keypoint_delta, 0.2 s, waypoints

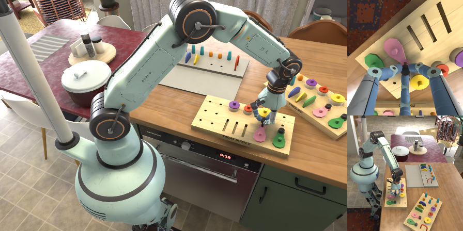R 309 692 607, -4 100 -3, -1 3 100, 15, tips 0 -15 145, 14 8 145, -12 7 145. Base. Camera 1690, -4 73 68, 100 6 0

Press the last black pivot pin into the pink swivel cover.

R500506500500501515500500485t500518490i475485482m524487483 B500500500
